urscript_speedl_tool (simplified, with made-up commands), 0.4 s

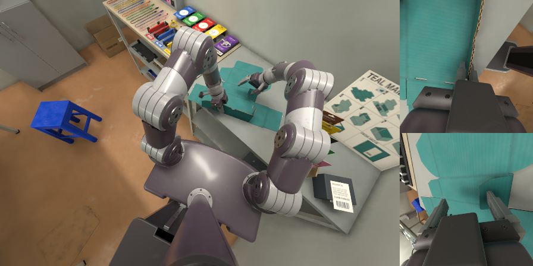R 281 650 543, -37 87 32, 85 45 -27, 94. L 130 678 410, 32 94 -13, -39 1 -92, 7. Base. Camera 711, 0 93 36, 100 0 0

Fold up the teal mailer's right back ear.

right: speedl(in_tool([-0.012, 0.000, 0.009, 0.01, -0.01, -0.14]), a=5)
right: rq_move(0)
left: speedl(in_tool([0.000, 0.000, 0.000, 0.00, 0.00, 0.00]), a=5)
left: rq_move(255)
set_base([0.000, 0.000, 0.000])
